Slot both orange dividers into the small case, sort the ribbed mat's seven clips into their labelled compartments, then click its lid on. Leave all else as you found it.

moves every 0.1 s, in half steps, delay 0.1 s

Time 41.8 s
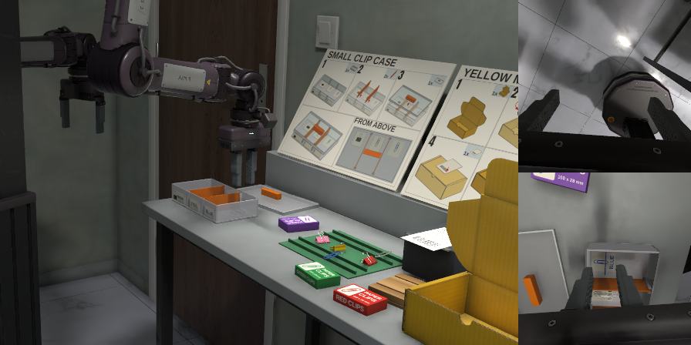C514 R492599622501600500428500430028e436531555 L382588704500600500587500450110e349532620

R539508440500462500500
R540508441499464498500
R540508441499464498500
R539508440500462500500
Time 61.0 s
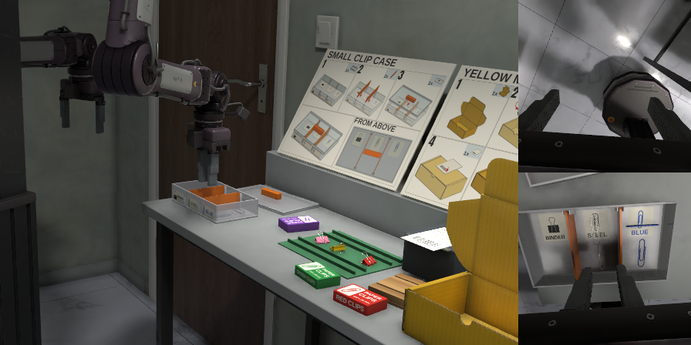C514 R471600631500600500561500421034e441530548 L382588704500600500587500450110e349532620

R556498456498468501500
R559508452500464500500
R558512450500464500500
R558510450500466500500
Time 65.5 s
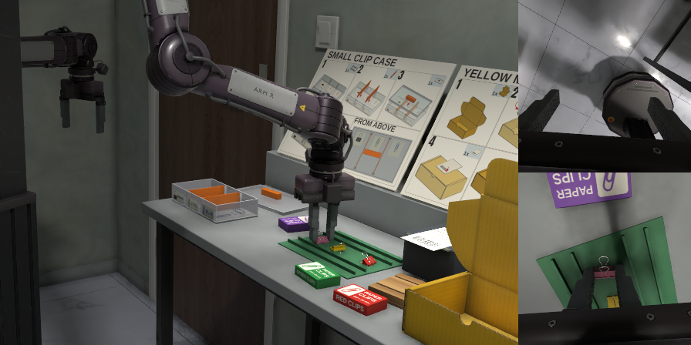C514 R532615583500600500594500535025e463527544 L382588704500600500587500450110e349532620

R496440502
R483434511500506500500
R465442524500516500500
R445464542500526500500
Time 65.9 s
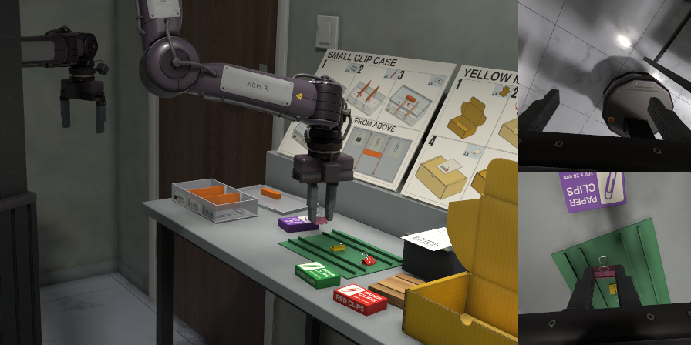C514 R528603586500600500596500530025e456530549 L382588704500600500587500450110e349532620

R430488556498534501500
R422500562498538501500
R422500562500538500500
R423500560502538499500
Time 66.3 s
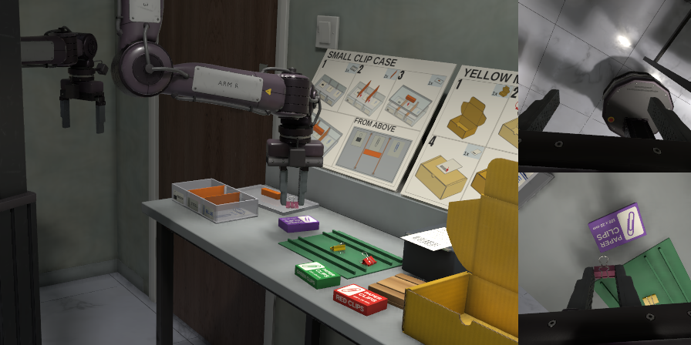C514 R515601598500600499600500506025e447531552 L382588704500600500587500450110e349532620

R421502561503538501500
R422502562501538502500
R424500562500538500500
R425500561500538500500
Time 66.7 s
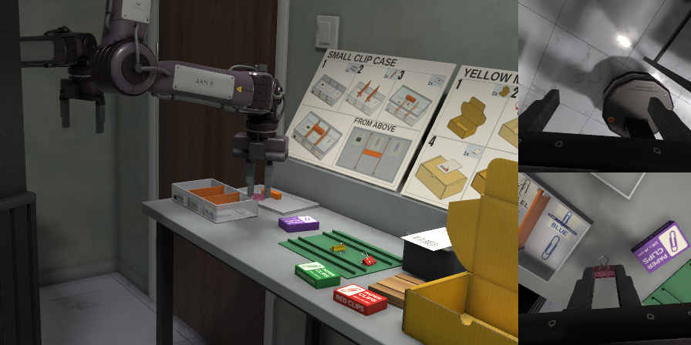C514 R497602612500600499597500476025e439530549 L382588704500600500587500450110e349532620

R423502560500538500500
R424500562502538499500
R424500562502538499500
R424500562501536502500
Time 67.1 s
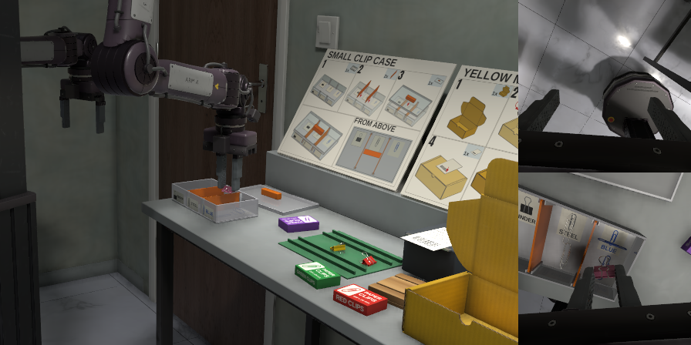C514 R480602626500600500586500448025e441530547 L382588704500600500587500450110e349532620

R425502559500536500500
R423502560500538500500
R428500557502536499500
R443498547503528501500
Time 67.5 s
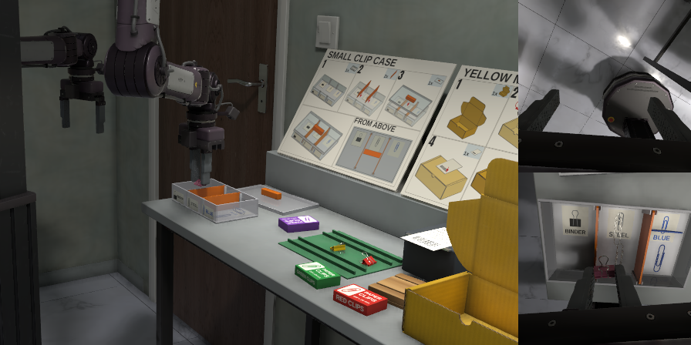C514 R464603640500600499567499426025e444531552 L382588704500600500587500450110e349532620

R461500529501518502500
R480500513500510500500
R495498503
hold
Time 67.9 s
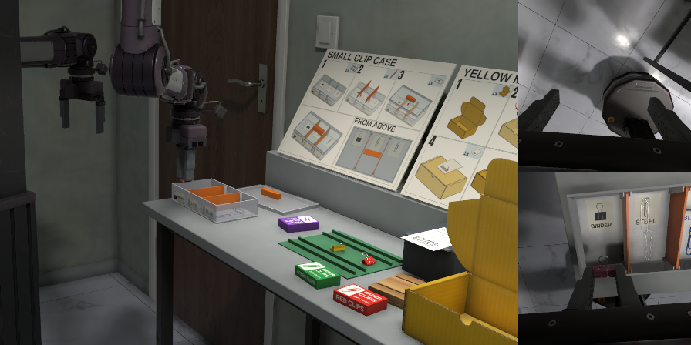C514 R456603645500600499557499418025e445531557 L382588704500600500587500450110e349532620

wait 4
R501500497
hold
hold
hold
R499514498
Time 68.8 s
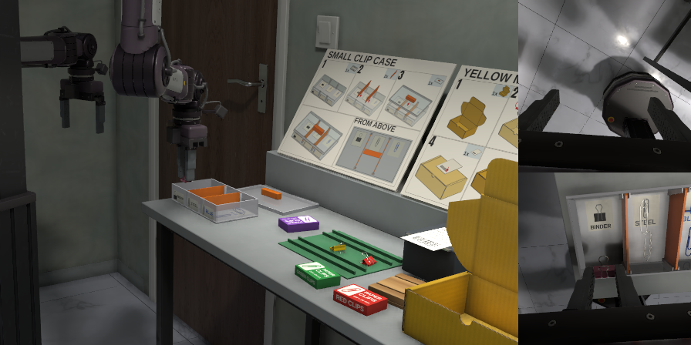C514 R457603645500600500557499418025e445531557 L382588704500600500587500450110e349532620

R499532498
R499542498
R499544498
R499534498
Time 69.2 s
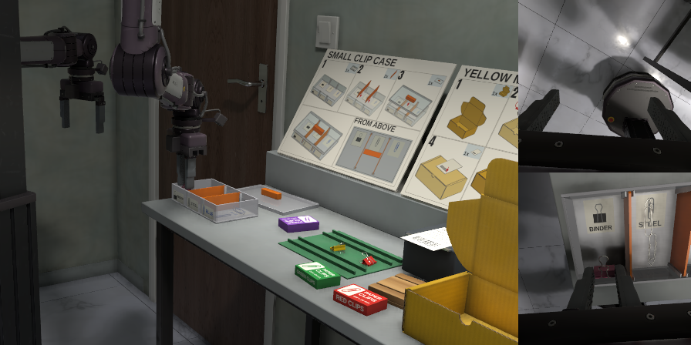C514 R457609645500600499557499418025e445532559 L382588704500600500587500450110e349532620

R499520498501500502510
R499508498501500502505
hold
hold
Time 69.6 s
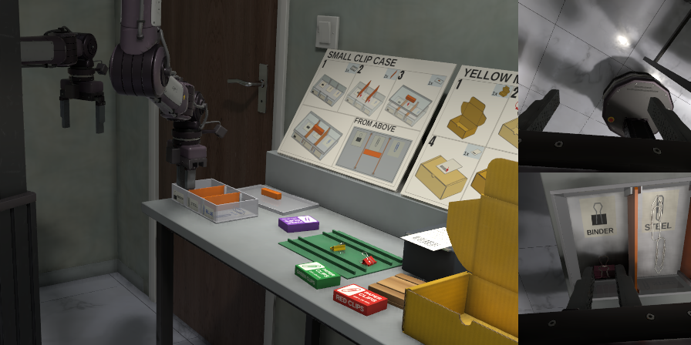C514 R456615645499600500557500418035e444532560 L382588704500600500587500450110e349532620

R501498497
hold
hold
hold
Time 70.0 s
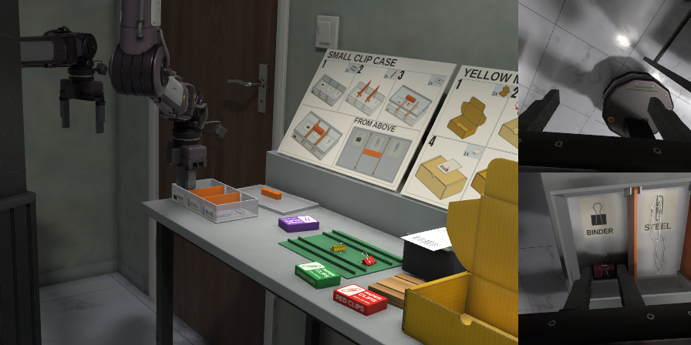C514 R457615645499600500557500418030e444532560 L382588704500600500587500450110e349532620

R499470498
R501440497502502499504
R505424493500504500500
R514426484500508500500
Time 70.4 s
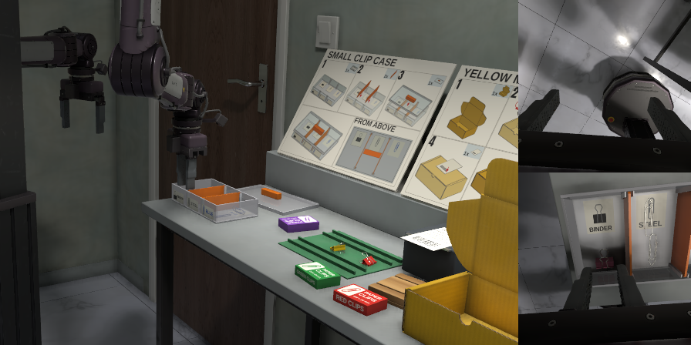C514 R457606645500600500557500418030e444531558 L382588704500600500587500450110e349532620

R535452468499520498500
R551484451497532499500
R561502444500536500500
R563508443500538500500
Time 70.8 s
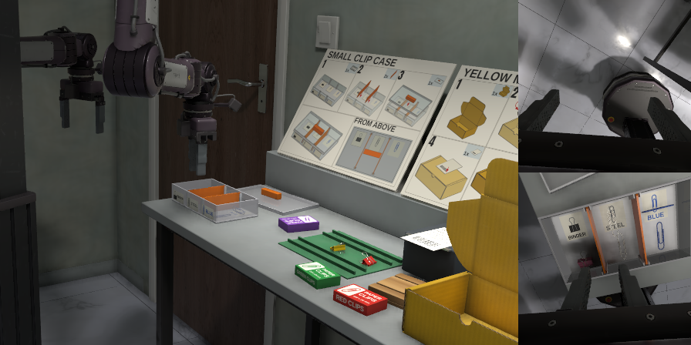C514 R467598636500600500538500407034e442530550 L382588704500600500587500450110e349532620

R563508443500538500500
R563508443500538500500
R563510443500538500500
R563510443499538498500
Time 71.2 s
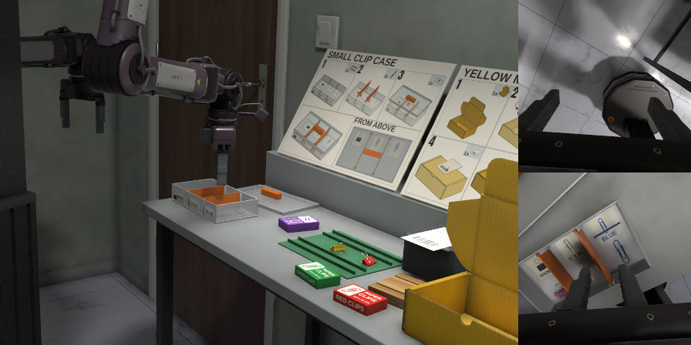C514 R480600625499600500512500401034e437529547 L382588704500600500587500450110e349532620

R563510443499538498500
R563510443500538500500
R563510443500538500500
R563508443499538498500
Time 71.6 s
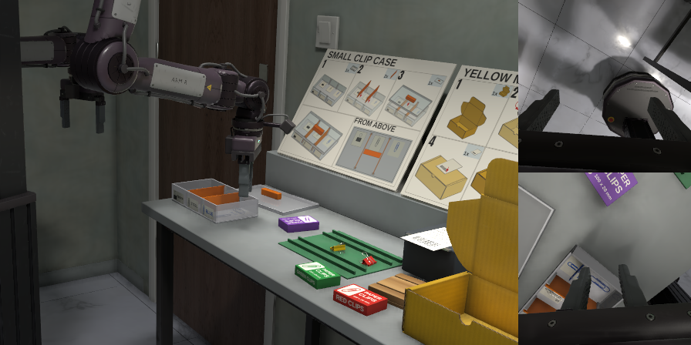C514 R494602613499600500483500401034e431529550 L382588704500600500587500450110e349532620

R563508443499538498500
R563508443499538498500
R563510443499538498500
R561510444500538500500
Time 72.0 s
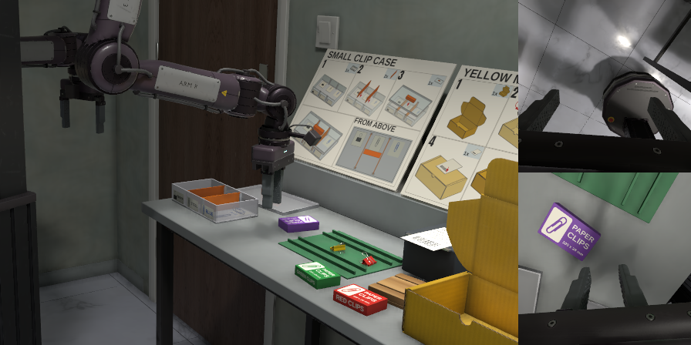C514 R508604600500600500455500411034e431530556 L382588704500600500587500450110e349532620

R563508443500538500500
R563508443499536498500
R563508443499536498500
R563508443500538500500
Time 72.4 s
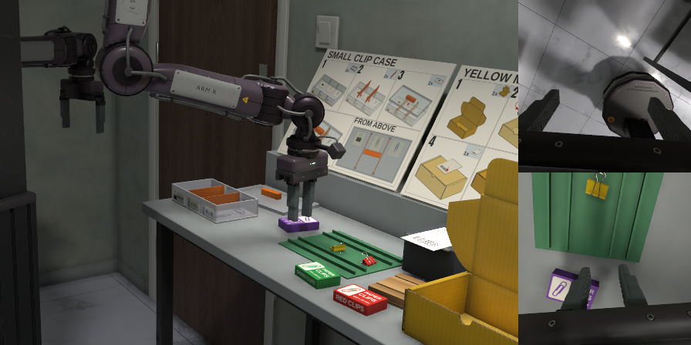C514 R524607586500600500428500430034e439531565 L382588704500600500587500450110e349532620

R563508443499538498500
R559508445499536498500
R549506455500530500500
R533502467500522500500
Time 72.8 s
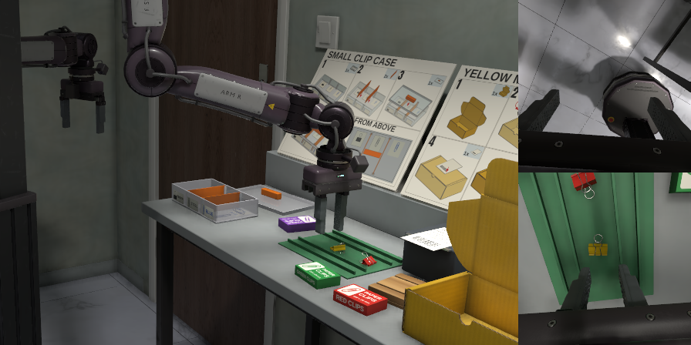C514 R536609575500600500413500450034e448531568 L382588704500600500587500450110e349532620

R516500483499512498500
hold
hold
hold
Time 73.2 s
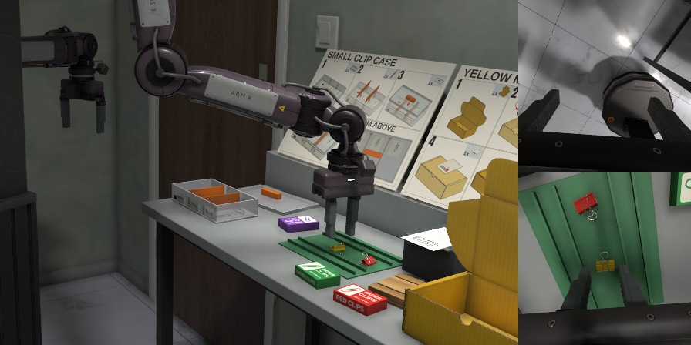C514 R539609573500600500410500457034e453531569 L382588704500600500587500450110e349532620

hold
hold
R497498499
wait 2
R497512499
R497526499500502500500
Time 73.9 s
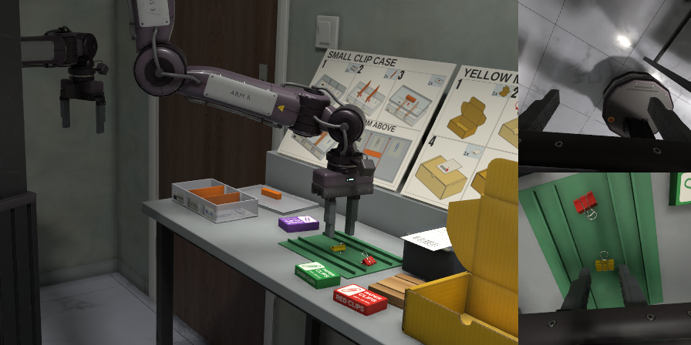C514 R539609573500600500410500457034e452531569 L382588704500600500587500450110e349532620

R497526499
R498520501
R498510501
R497502499
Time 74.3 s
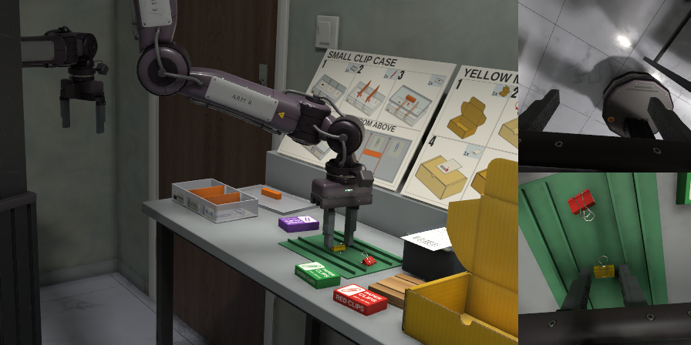C514 R539615573500600500410500457034e454531570 L382588704500600500587500450110e349532620

R497500499500500500480
hold
hold
hold
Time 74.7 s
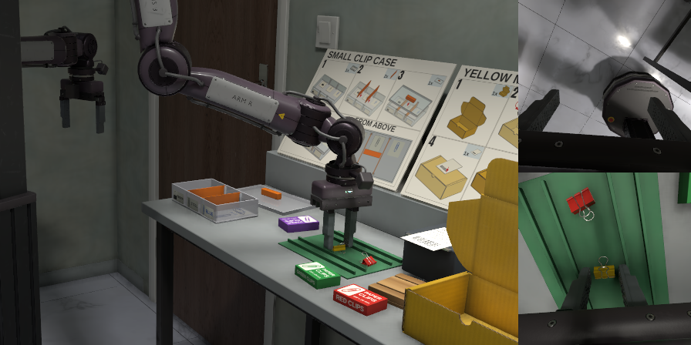C514 R539615573499600499410499457032e454531570 L382588704500600500587500450110e349532620

hold
hold
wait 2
R499470498
R497442499
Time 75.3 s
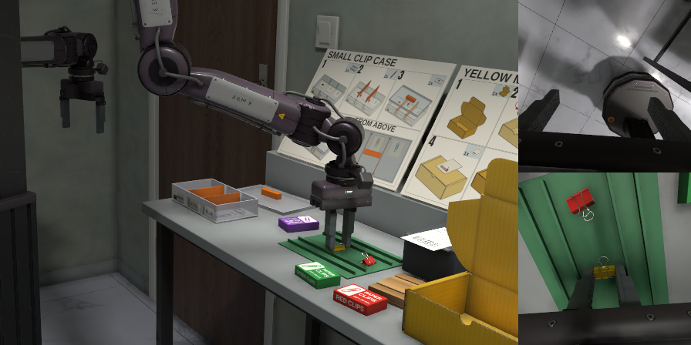C514 R539615573499600499410499457025e454531570 L382588704500600500587500450110e349532620

R486434512500492500500
R473442525500482500500
R457464540500474500500
R445486551500466500500
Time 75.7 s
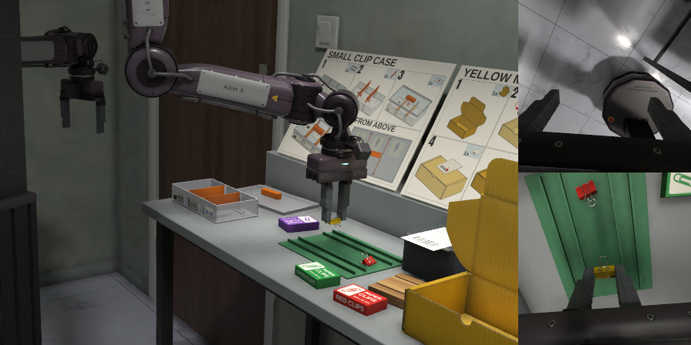C514 R535602577500600499414500449025e448532567 L382588704500600500587500450110e349532620

R441498557501462502500
R441500557501462502500
R441502557500464500500
R441502555502464499500
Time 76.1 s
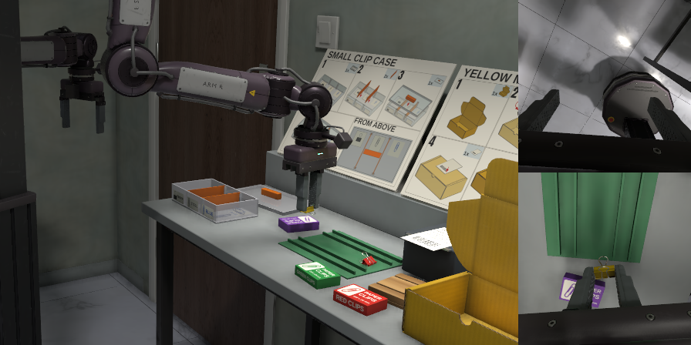C514 R523601589500600499432499427025e439531563 L382588704500600500587500450110e349532620

R441500555503462501500
R443500556501462502500
R443500556500464500500
R442500554500464500500
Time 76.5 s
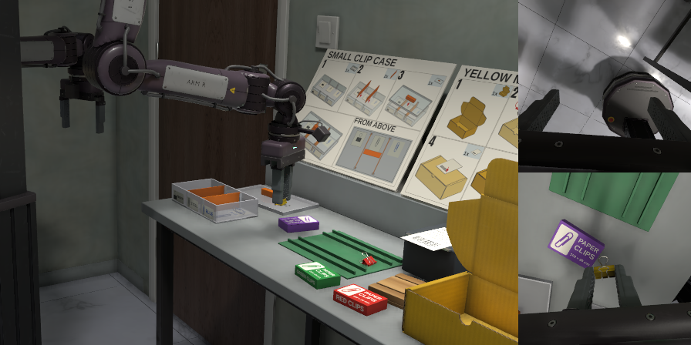C514 R508602604500600499458500409025e433530557 L382588704500600500587500450110e349532620

R442500554500462500500
R443500556501462502500
R442502554501464502500
R443500556500464500500
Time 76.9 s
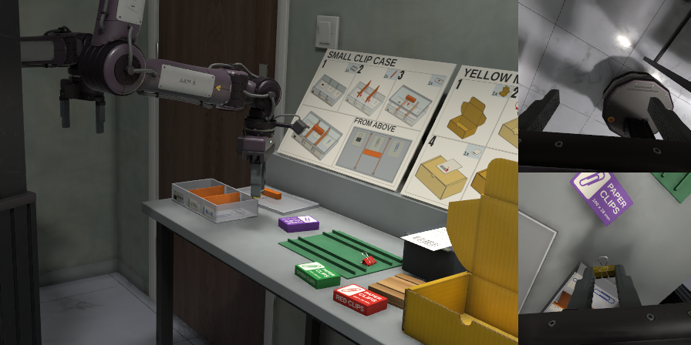C514 R497602615500600499483499402025e434530553 L382588704500600500587500450110e349532620

R443500556500462500500
R443500556501462502500
R443500556503464501500
R442500554503464501500
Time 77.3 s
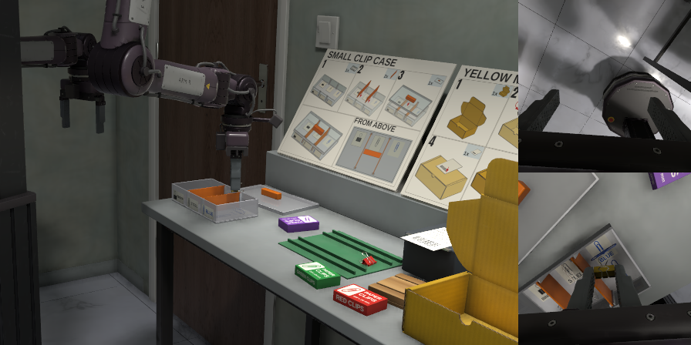C514 R484602628500600499512499401025e438530552 L382588704500600500587500450110e349532620

R442500554500462500500
R443500556500462500500
R443500556501464502500
R446500552501464502500
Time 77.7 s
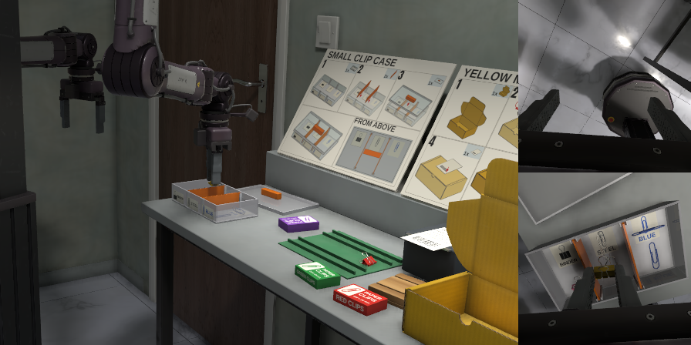C514 R472603641500600499540499408025e443531556 L382588704500600500587500450110e349532620

R455498543500470500500
R468498530502480499500
R482498514503490501500
hold
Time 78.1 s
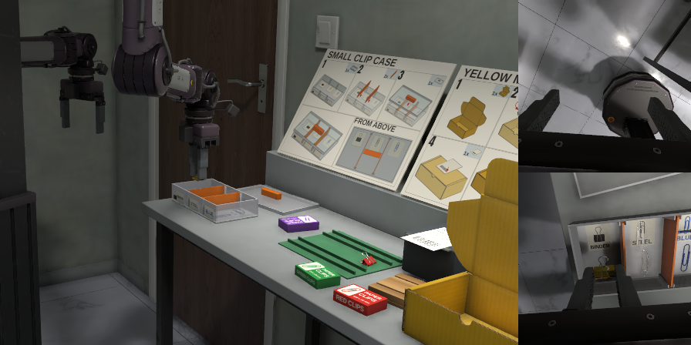C514 R463603650500600500557499418025e445532562 L382588704500600500587500450110e349532620

R499500498
hold
R502502499e509500504
R502514499
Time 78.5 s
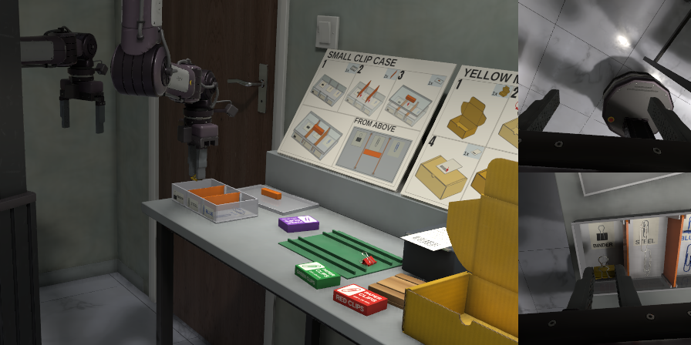C514 R463603650500600500557500418025e446532562 L382588704500600500587500450110e349532620

R502530499
R500542500
R500546500500500500500
R499534498
